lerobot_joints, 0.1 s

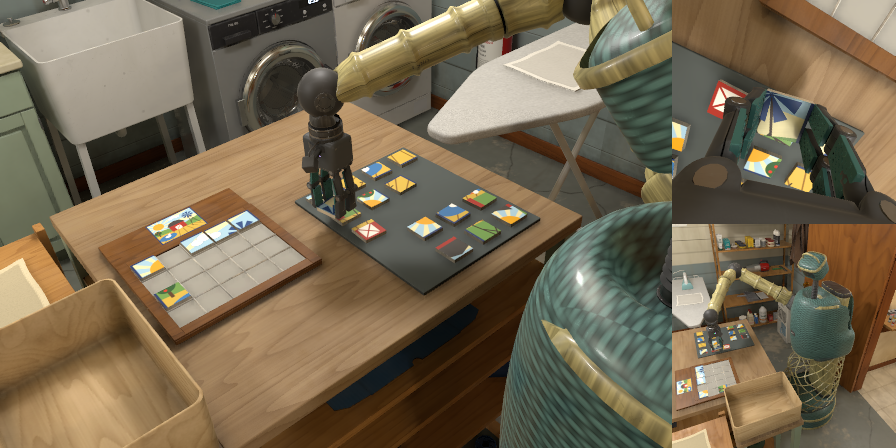R joints 123 32 57 102 115 72 -39, 735 -102 70, 0 0 -100, 99 12 -1, 50. Torso joints 517. Base. Camera -112 534 794, 64 -48 -59, -65 -76 -8
{"j1.pos": 122.8, "j2.pos": 32.4, "j3.pos": 57.0, "j4.pos": 102.5, "j5.pos": 115.0, "j6.pos": 72.4, "j7.pos": -38.6, "grip.pos": 44, "t1.pos": 517.3, "forward.pos": 0.0, "left.pos": 0.0, "turn_left.pos": 0.0}

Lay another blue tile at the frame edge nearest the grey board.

{"j1.pos": 123.2, "j2.pos": 28.3, "j3.pos": 55.4, "j4.pos": 99.1, "j5.pos": 117.7, "j6.pos": 70.8, "j7.pos": -20.7, "grip.pos": 41, "t1.pos": 517.4, "forward.pos": 0.0, "left.pos": 0.0, "turn_left.pos": 0.0}
